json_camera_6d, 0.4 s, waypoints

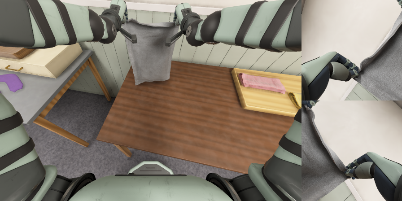R 111 -340 478, -1 -28 96, -18 -94 -28, 0, tips 13 34 106, 19 46 107, 1 42 105, -10 38 102. L -109 -350 472, 1 -30 95, -17 94 29, 0, tips 13 -32 105, 19 -43 106, 4 -43 106, -10 -39 102. Base. Head 0 55. Camera 623, 0 -57 -82
{"right": {"position": [0.111, -0.340, 0.478], "rotation": [-0.983, 0.179, 0.045, -0.184, -0.944, -0.275], "gripper": 0.000, "thumb": [0.013, 0.034, 0.106], "index": [0.019, 0.046, 0.107], "middle": [0.001, 0.042, 0.105], "ring": [-0.010, 0.038, 0.102]}, "left": {"position": [-0.109, -0.350, 0.472], "rotation": [0.986, 0.163, 0.043, -0.168, 0.941, 0.294], "gripper": 0.000, "thumb": [0.013, -0.032, 0.105], "index": [0.019, -0.043, 0.106], "middle": [0.004, -0.043, 0.106], "ring": [-0.010, -0.039, 0.102]}, "base": [0.000, 0.000, 0.000], "head": [0.001, 0.961]}

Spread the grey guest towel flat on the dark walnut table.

{"right": {"position": [0.112, -0.366, 0.448], "rotation": [-0.985, 0.165, 0.053, -0.173, -0.926, -0.335], "gripper": 0.000, "thumb": [0.017, 0.072, 0.083], "index": [0.015, 0.021, 0.094], "middle": [0.004, 0.032, 0.099], "ring": [-0.010, 0.038, 0.102]}, "left": {"position": [-0.110, -0.370, 0.449], "rotation": [0.985, 0.162, 0.050, -0.170, 0.926, 0.337], "gripper": 0.000, "thumb": [0.018, -0.067, 0.084], "index": [0.014, -0.020, 0.093], "middle": [0.004, -0.032, 0.099], "ring": [-0.010, -0.039, 0.102]}, "base": [0.000, 0.000, 0.000], "head": [0.000, 0.961]}
